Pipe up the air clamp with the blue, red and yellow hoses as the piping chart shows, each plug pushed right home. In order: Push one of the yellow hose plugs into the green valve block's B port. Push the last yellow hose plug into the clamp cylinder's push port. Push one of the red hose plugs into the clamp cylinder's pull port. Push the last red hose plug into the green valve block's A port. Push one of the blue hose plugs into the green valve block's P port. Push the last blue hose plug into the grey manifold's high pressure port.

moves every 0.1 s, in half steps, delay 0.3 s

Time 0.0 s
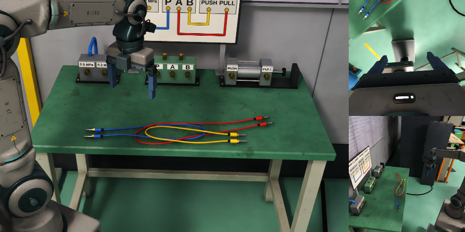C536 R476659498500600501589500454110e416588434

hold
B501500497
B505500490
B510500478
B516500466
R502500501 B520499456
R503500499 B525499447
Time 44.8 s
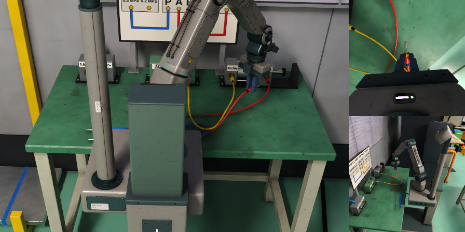C536 R573720603499600499567500426014e530604552

R400500568500458500500
R398500567499460502500
R400500568499460502500
R406500563499462502500
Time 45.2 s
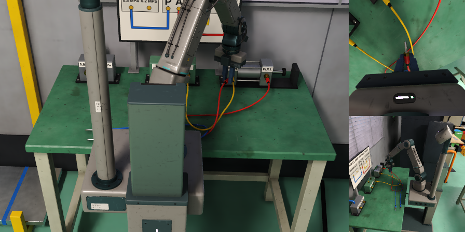C536 R551720618499600499586500450014e524604557

R415504558500464500500
R426510551500468500500
R436514545500472500500
R449516534500478500500
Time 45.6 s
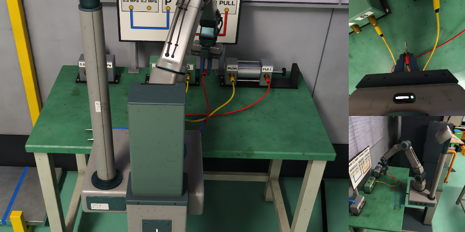C536 R532720631499600498597500476014e519607565

R461516526502482501500
R472514517502488501500
R482510513500492500500
R491504507
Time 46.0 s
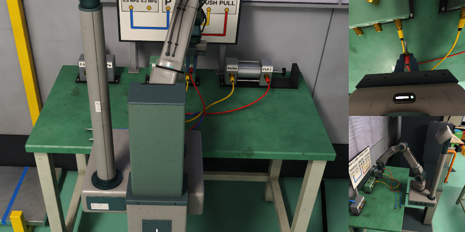C536 R521723638500600497600500492014e516609570

hold
hold
hold
hold
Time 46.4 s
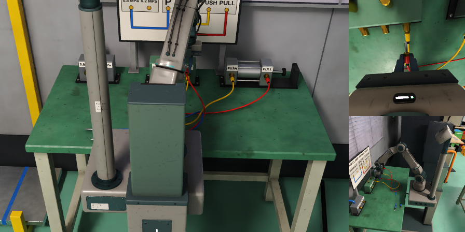C536 R518725641500600497600500497014e515611573

hold
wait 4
R487514501
R471530502
R454548504
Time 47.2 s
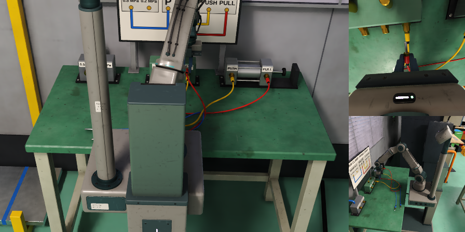C536 R518725641500600498600500497014e515611573

R445556505
R447554506
R456544509500498500500
R474526514
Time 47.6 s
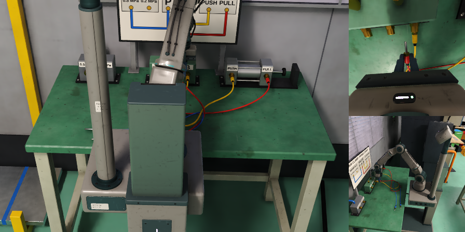C536 R511732641500600497600500497014e513614576

R489512519
R499502521
R499500519
hold
